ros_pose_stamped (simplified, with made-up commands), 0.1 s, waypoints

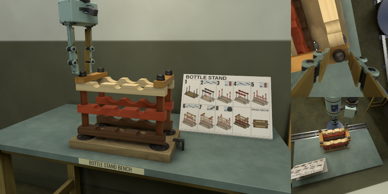R 674 46 327, 0 0 -100, -93 36 0, 46. Base. Camera -90 -447 412, 93 28 -23, 29 -96 0
pose: {position: {x: 0.6741, y: 0.0465, z: 0.3269}, orientation: {x: -0.566, y: 0.824, z: 0.000, w: 0.000}}
gripper: {position: 0.0464}
base: {forward: 0.0000, left: 0.0000, turn_left: 0.000}

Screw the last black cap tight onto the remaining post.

pose: {position: {x: 0.6587, y: 0.0461, z: 0.3915}, orientation: {x: -0.569, y: 0.822, z: 0.001, w: 0.001}}
